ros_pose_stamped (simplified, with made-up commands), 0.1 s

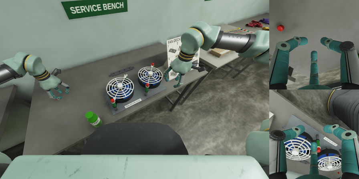R 461 -223 209, 0 0 -100, -59 81 0, 50, tips 0 -33 147, 29 17 147, -29 16 147. L 443 476 106, 0 -1 -100, 42 -91 0, 35, tips 0 26 147, 22 -13 147, -22 -13 147. Base. Head 0 52. Camera 101 1 587, 62 0 -79, 0 -100 0
right_pose: {position: {x: 0.4608, y: -0.2230, z: 0.2088}, orientation: {x: 0.312, y: -0.950, z: 0.000, w: 0.001}}
right_gripper: {position: 0.0503}
right_thumb: {thumb_x: 0.0000, thumb_y: -0.0332, thumb_z: 0.1468}
right_index: {index_x: 0.0288, index_y: 0.0167, index_z: 0.1470}
right_middle: {middle_x: -0.0286, middle_y: 0.0163, middle_z: 0.1469}
left_pose: {position: {x: 0.4433, y: 0.4756, z: 0.1064}, orientation: {x: 0.976, y: 0.215, z: -0.002, w: 0.003}}
left_gripper: {position: 0.0352}
left_thumb: {thumb_x: 0.0000, thumb_y: 0.0257, thumb_z: 0.1466}
left_index: {index_x: 0.0220, index_y: -0.0126, index_z: 0.1465}
left_middle: {middle_x: -0.0223, middle_y: -0.0130, middle_z: 0.1465}
base: {forward: 0.0000, left: 0.0000, turn_left: 0.000}
head: {pan: 0.001, tilt: 0.902}

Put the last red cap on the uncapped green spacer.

right_pose: {position: {x: 0.4608, y: -0.2230, z: 0.2087}, orientation: {x: 0.312, y: -0.950, z: -0.001, w: 0.001}}
right_gripper: {position: 0.0502}
right_thumb: {thumb_x: 0.0000, thumb_y: -0.0335, thumb_z: 0.1471}
right_index: {index_x: 0.0285, index_y: 0.0169, index_z: 0.1471}
right_middle: {middle_x: -0.0283, middle_y: 0.0160, middle_z: 0.1468}
left_pose: {position: {x: 0.4567, y: 0.5449, z: 0.0820}, orientation: {x: 0.973, y: 0.230, z: 0.002, w: 0.000}}
left_gripper: {position: 0.0349}
left_thumb: {thumb_x: 0.0000, thumb_y: 0.0254, thumb_z: 0.1466}
left_index: {index_x: 0.0218, index_y: -0.0124, index_z: 0.1468}
left_middle: {middle_x: -0.0216, middle_y: -0.0124, middle_z: 0.1467}
base: {forward: -0.0001, left: 0.0000, turn_left: 0.000}
